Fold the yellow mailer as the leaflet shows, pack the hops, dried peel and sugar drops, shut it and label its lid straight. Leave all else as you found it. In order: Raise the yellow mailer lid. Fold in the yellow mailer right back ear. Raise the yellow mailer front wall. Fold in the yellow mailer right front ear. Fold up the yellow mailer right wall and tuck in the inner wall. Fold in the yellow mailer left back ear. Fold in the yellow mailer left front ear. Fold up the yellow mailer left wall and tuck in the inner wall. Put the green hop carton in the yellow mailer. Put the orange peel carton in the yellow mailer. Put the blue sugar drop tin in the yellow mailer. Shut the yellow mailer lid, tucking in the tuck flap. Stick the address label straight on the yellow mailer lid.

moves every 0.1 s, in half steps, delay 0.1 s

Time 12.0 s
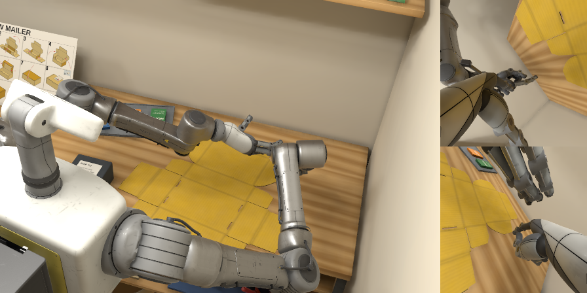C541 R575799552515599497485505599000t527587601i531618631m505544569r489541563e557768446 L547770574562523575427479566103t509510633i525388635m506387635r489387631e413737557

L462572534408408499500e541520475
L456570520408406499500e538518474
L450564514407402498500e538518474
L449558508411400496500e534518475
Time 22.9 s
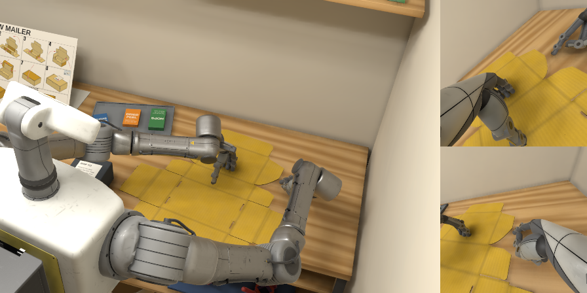C541 R566821560432573509542529586000t527586601i532619631m505544569r489541563e549772456 L521820580496597478452479415089t510502633i525395635m506398634r489395631e427756541

R509500504503476470500
R509500504504474472500
R512500504504474472500 Lm502482502
R510500505503476470500
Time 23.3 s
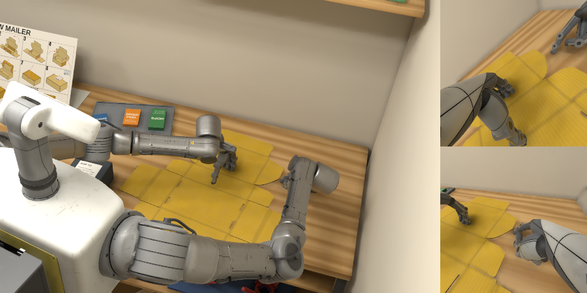C541 R568821560448586500531519593000t527586601i532619631m505544569r489541563e551769457 L521820580496597478452479415089t510502633i525395635m506398634r489395631e427756541

R510498505503476470500
R509498504504476472500
R510498505504476472500
R509498506504476472500
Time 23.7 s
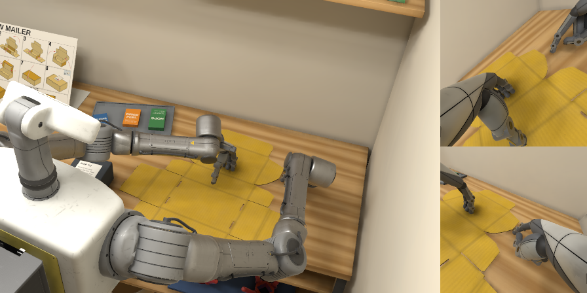C541 R572821560468595495517511598000t527586601i532619631m505544569r489541563e552768457 L521820580496597478452479415089t510502633i525395635m506398634r489395631e427756541

R509496506503476470500e509488499
R509496506503476470500
R509494506506474471500
R509494506504474472500
